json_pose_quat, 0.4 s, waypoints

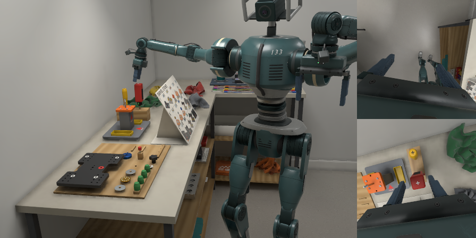R 14 -812 258, 10 -23 -97, -91 -42 0, 60. L 476 325 392, 0 0 -100, 0 -100 0, 110. Base. Camera 1488 565 673, -76 -56 -32, -58 81 -4
{"right": {"position": [0.014, -0.812, 0.258], "rotation": [0.068, 0.836, -0.534, 0.106], "gripper": 0.060}, "left": {"position": [0.476, 0.325, 0.392], "rotation": [0.000, -1.000, 0.000, 0.000], "gripper": 0.110}, "base": [0.000, 0.000, 0.000]}

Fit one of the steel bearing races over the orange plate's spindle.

{"right": {"position": [0.014, -0.812, 0.257], "rotation": [0.068, 0.836, -0.534, 0.107]}, "base": [0.036, 0.003, 0.000]}
